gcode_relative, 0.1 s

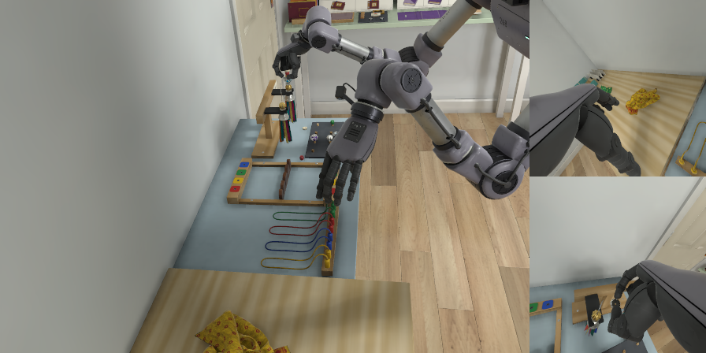R 600 -411 267, 21 18 -96, 57 -82 -3, 6, tips 16 31 108, 22 58 110, 5 45 65, -12 42 58, -28 39 52. L 560 266 330, 9 0 -100, -67 -74 -7, 96, tips 15 12 123, 26 -105 124, 5 -106 125, -16 -106 122, -40 -102 103. Base. Camera 712 1066 934, 0 -82 -58, -99 8 -11

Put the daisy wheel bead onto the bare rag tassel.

T1 G91 G1 X3.4 Y2.7 Z-0.5 A0.0 B0.0 C0.0 S0.0
